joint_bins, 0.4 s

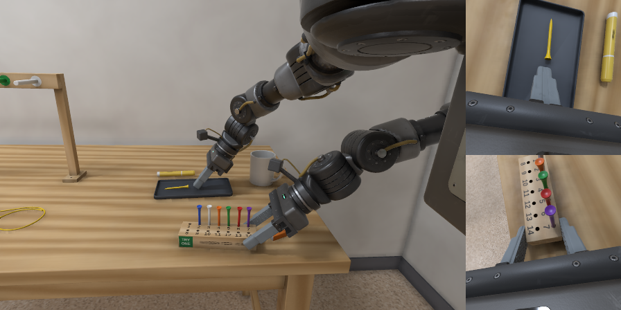R joints 71 -20 -113 70 -20 -7 -99, 380 327 24, -3 74 -67, 100 4 0, 50. L joints 83 -11 119 58 32 35 128, 616 483 20, -10 58 -81, 98 18 0, 0. Torso joints 741. Camera -104 337 362, 94 6 -32, 7 -100 3

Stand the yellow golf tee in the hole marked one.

128 127 128 127 128 129 128 81 125 138 122 117 120 147 132 42 128
